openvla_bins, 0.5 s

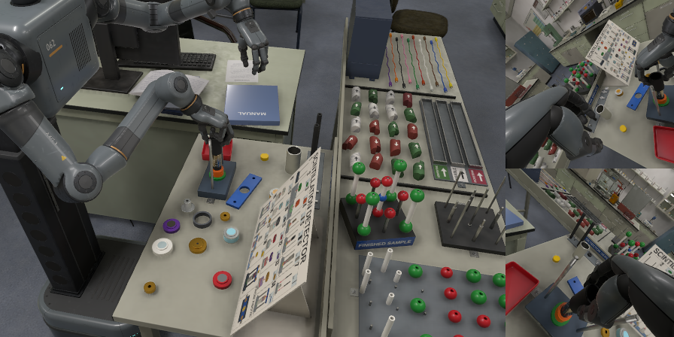R -111 -87 1294, -2 74 68, 100 0 2, 29, tips 17 22 123, 25 68 124, 6 68 125, -14 43 56. L -5 -323 1356, -1 76 65, -63 -51 58, 36, tips 17 -21 124, 26 -73 125, 6 -73 125, -13 -40 66. Base. Camera 958, 2 -75 -66

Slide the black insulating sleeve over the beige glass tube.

128 142 139 128 128 128 37 128 128 128 128 128 128 128 128 128 128 128 128 128 128 128 128 128 128 95 128 128 128 128 128 128 128 128 128 128 128 128 128 128 128
